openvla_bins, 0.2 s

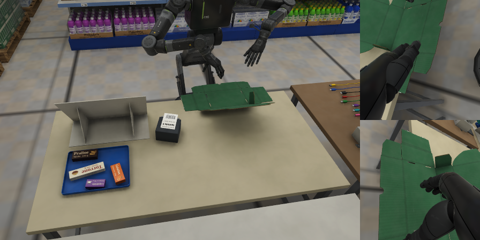R 207 -298 1632, -7 70 71, 94 29 -19, 96, tips 15 -12 123, 21 105 124, 4 106 126, -12 107 121, -27 101 104. L 495 -416 1739, 6 62 78, 60 -65 47, 28, tips 55 -104 74, 27 -144 97, 4 -151 106, -17 -145 98, -39 -121 88. Base. Camera 1843, 2 -71 -71

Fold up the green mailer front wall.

139 151 103 127 119 116 255 128 128 128 128 128 128 128 128 128 128 128 128 128 128 128 108 138 154 129 122 122 76 128 128 128 128 128 128 128 128 128 128 128 128 128 128 128 128 128 128
